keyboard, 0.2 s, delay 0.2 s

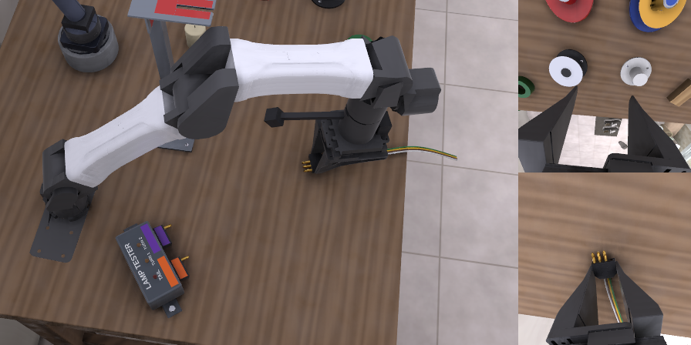R 98 949 474, -11 99 -6, -17 4 98, 32. L 138 855 925, 5 100 -1, 24 0 97, 75. Camera 975, 0 90 43, 100 0 0

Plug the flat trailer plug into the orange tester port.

R> d1 r2 s4 x4
